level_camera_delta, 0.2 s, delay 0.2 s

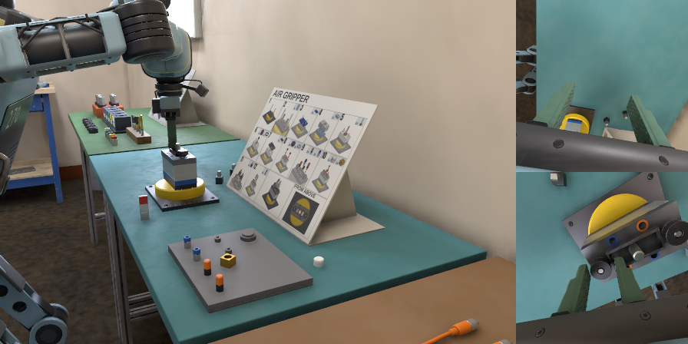R -225 245 1139, 0 100 0, 18 0 -98, 32. L -304 76 1415, 1 100 0, 90 0 43, 68. Base. Camera 381, 0 28 96, 100 1 0

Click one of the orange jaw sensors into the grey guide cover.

R500494500500500500501 L500500500500500500500 B500500500
